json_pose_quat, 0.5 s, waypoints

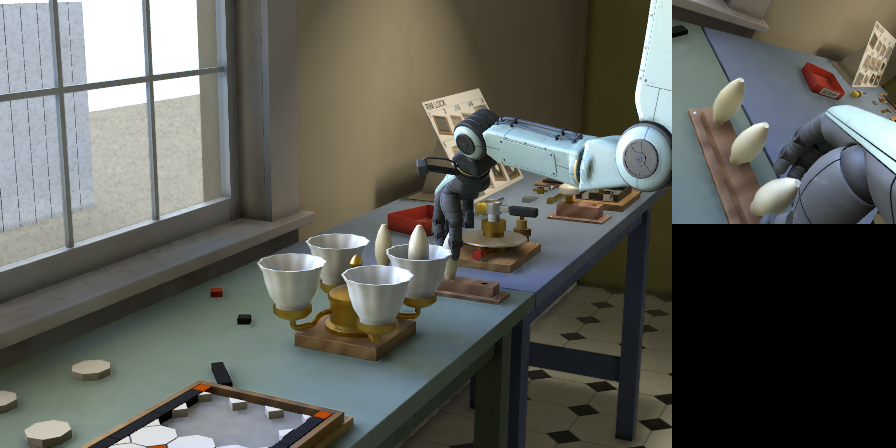R 323 -427 893, 0 0 -100, 0 -100 0, 44, tips 19 25 149, 30 87 150, 8 88 150, -13 48 80. Base. Camera 712 1388 1377, -9 -97 -23, -100 10 0
{"arm": {"position": [0.323, -0.427, 0.893], "rotation": [0.000, -1.000, -0.001, 0.000], "gripper": 0.044, "thumb": [0.019, 0.025, 0.149], "index": [0.030, 0.087, 0.150], "middle": [0.008, 0.088, 0.150], "ring": [-0.013, 0.048, 0.080]}, "base": [0.000, 0.000, 0.000]}

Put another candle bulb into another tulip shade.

{"arm": {"position": [0.323, -0.427, 0.883], "rotation": [-0.001, -1.000, -0.001, -0.001], "gripper": 0.032, "thumb": [0.019, 0.032, 0.149], "index": [0.030, 0.081, 0.150], "middle": [0.008, 0.081, 0.150]}}
